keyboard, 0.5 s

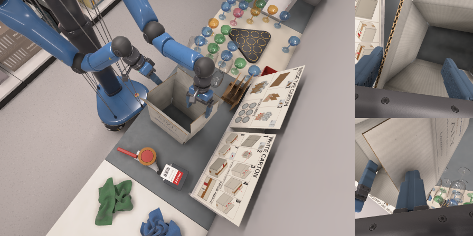R -37 705 417, 61 77 -20, -50 57 65, 0. L 152 721 288, 6 92 -38, -76 29 58, 94. Base. Camera 1105, 7 94 32, 100 -7 0

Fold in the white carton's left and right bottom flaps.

R> d38 f23 s29 L> a38 f11 w29 i7 j10
